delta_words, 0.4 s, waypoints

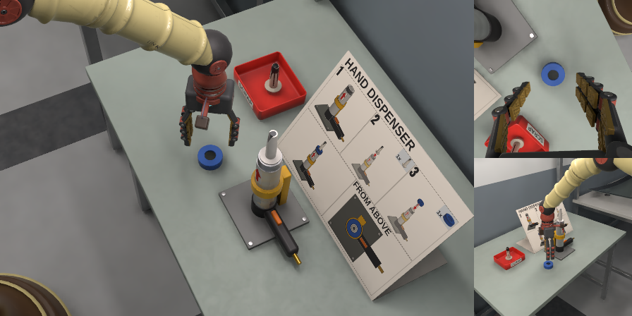R -29 1180 765, -1 100 -1, -99 -1 12, 82. Camera 2041, 2 86 52, 100 -2 0

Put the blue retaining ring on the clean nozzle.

R down 61 ccw 2
